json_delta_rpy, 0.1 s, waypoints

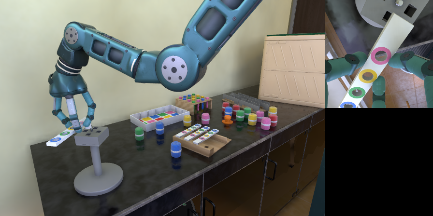R 572 -149 247, -8 1 -100, -99 9 8, 31, tips 0 -27 152, 19 11 151, -20 11 151. Base. Camera 273 373 475, 10 -94 -32, -99 -10 -4

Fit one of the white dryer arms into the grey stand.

{"arm": {"position": {"x": 0.9, "y": 1.6, "z": -7.6}, "rotation": {"roll": -0.1, "pitch": 0.5, "yaw": -0.1}, "grip": 0.11, "thumb": {"thumb_x": 0.0, "thumb_y": 11.6, "thumb_z": -3.9}, "index": {"index_x": -2.2, "index_y": -6.1, "index_z": -1.5}, "middle": {"middle_x": 4.2, "middle_y": -7.1, "middle_z": -2.1}}}
